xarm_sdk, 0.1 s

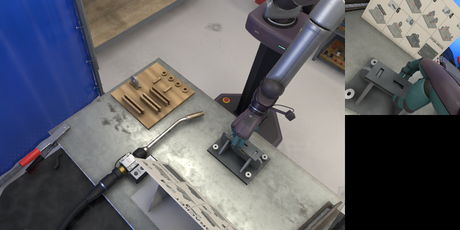R 501 204 107, 0 3 -100, 100 0 0, 42, tips 15 20 124, 24 77 125, 6 77 125, -10 43 56, -22 41 51. Base. Camera 1091 375 1072, -42 -37 -83, -70 71 3
arm.set_servo_cartesian([501.3, 204.2, 106.7, -179.9, -1.5, 90.1])
arm.set_gripper_position(371)
arm.move_thumb(14.9, 19.9, 123.9)
arm.move_index(23.5, 77.0, 125.4)
arm.move_middle(6.2, 76.5, 124.9)
arm.move_ring(-10.1, 42.5, 55.9)
arm.move_little(-21.7, 41.3, 50.9)
base.move(0.0, 0.0, 0.0)

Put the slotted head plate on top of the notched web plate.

arm.set_servo_cartesian([501.3, 203.9, 103.9, -180.0, -1.6, 90.0])
arm.set_gripper_position(242)
arm.move_thumb(16.9, 37.9, 118.9)
arm.move_index(23.0, 68.0, 123.4)
arm.move_middle(6.2, 67.5, 122.4)
arm.move_ring(-10.5, 42.1, 56.5)
arm.move_little(-21.3, 41.3, 50.8)
